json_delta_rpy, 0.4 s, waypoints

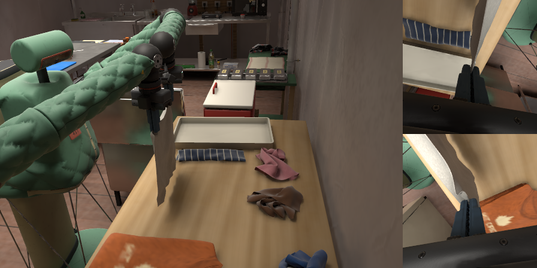R 557 -291 316, 0 -1 -100, 93 -36 1, 2. L 558 -36 316, 0 21 -98, -100 0 0, 2. Base. Camera 799 -1164 746, -10 88 -46, 99 9 -4

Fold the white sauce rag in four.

{"right": {"position": {"x": -64.4, "y": 0.4, "z": -5.7}, "rotation": {"roll": 0.0, "pitch": 0.2, "yaw": 0.4}, "grip": 0.00}, "left": {"position": {"x": -64.8, "y": -0.9, "z": -6.1}, "rotation": {"roll": 0.0, "pitch": 0.3, "yaw": 0.0}, "grip": 0.05}}
